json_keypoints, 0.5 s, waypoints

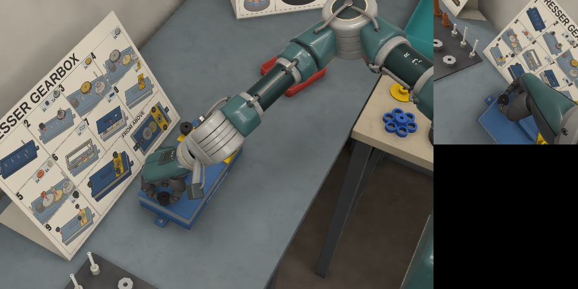R 565 5 71, -1 1 -100, 94 33 -1, 9, tips 16 31 124, 15 66 125, 6 45 63, -10 42 56, -22 41 51. Base. Camera 171 486 1043, 30 -53 -79, -87 -50 0
{"arm": {"points": [566.7, 4.1, 190.8, 551.7, 0.4, 71.0, 579.0, 9.9, 70.7], "thumb": [16.3, 31.2, 123.8], "index": [15.1, 65.8, 124.9], "middle": [6.3, 44.6, 62.5], "ring": [-9.7, 42.0, 56.0], "little": [-21.8, 41.2, 51.1]}, "base": [0.0, 0.0, 0.000]}

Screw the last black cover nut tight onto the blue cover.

{"arm": {"points": [566.8, 5.0, 192.4, 558.3, 10.5, 72.4, 576.1, 1.2, 72.4], "thumb": [22.2, 74.0, 100.5], "index": [24.9, 20.2, 98.2], "middle": [6.3, 44.7, 62.4], "ring": [-9.8, 42.1, 55.6], "little": [-21.1, 40.4, 51.8]}, "base": [0.1, 0.1, 0.000]}
